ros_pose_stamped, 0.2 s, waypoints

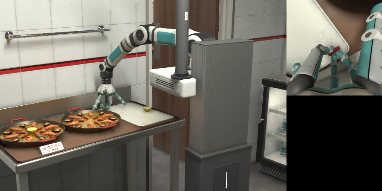R 735 193 25, 0 4 -100, 99 14 0, 13, tips 0 -13 147, 111 -36 131, 8 11 147, -9 13 147, -112 -36 130. Base. Camera -1373 1090 705, 85 -46 -26, -48 -88 0
pose: {position: {x: 0.7353, y: 0.1933, z: 0.0245}, orientation: {x: -0.654, y: -0.756, z: -0.014, w: 0.015}}
gripper: {position: 0.0127}
thumb: {thumb_x: 0.0000, thumb_y: -0.0132, thumb_z: 0.1473}
index: {index_x: 0.1109, index_y: -0.0362, index_z: 0.1310}
middle: {middle_x: 0.0079, middle_y: 0.0113, middle_z: 0.1475}
ring: {ring_x: -0.0094, ring_y: 0.0130, ring_z: 0.1470}
little: {little_x: -0.1121, little_y: -0.0363, little_z: 0.1296}
base: {forward: 0.0000, left: 0.0000, turn_left: 0.000}

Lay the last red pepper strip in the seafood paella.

pose: {position: {x: 0.7348, y: 0.1931, z: 0.0235}, orientation: {x: -0.654, y: -0.756, z: -0.014, w: 0.015}}
gripper: {position: 0.0090}
thumb: {thumb_x: 0.0000, thumb_y: -0.0111, thumb_z: 0.1452}
index: {index_x: 0.1097, index_y: -0.0356, index_z: 0.1322}
middle: {middle_x: 0.0069, middle_y: 0.0098, middle_z: 0.1452}
ring: {ring_x: -0.0090, ring_y: 0.0119, ring_z: 0.1458}
little: {little_x: -0.1075, little_y: -0.0353, little_z: 0.1337}
base: {forward: 0.0001, left: 0.0000, turn_left: 0.000}
